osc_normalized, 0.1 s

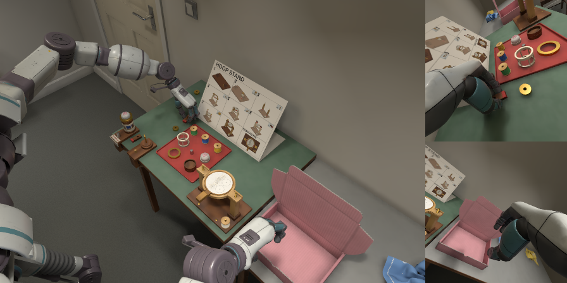R 667 -324 323, 34 3 -94, 88 34 33, 56, tips 21 20 153, 30 96 155, 6 96 154. L 707 515 29, 1 0 -100, -62 78 0, 15, tips 22 -39 153, 34 -74 155, 9 -76 154. Base. Camera 430 -628 1164, 22 62 -75, 93 -36 -3

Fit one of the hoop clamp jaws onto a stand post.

[0.000, 0.000, 0.000, 0.000, 0.000, 0.000, 0.07, 0.000, 0.000, 0.000, 0.000, 0.000, 0.000, 0.000, 0.000, 0.000, -0.008, -0.041, 0.090, 0.013, -0.029, 0.045, 0.99, 0.000, 0.000, 0.000, 0.000, 0.000, 0.000, 0.000, 0.000, 0.000, 0.000, 0.000, 0.000]
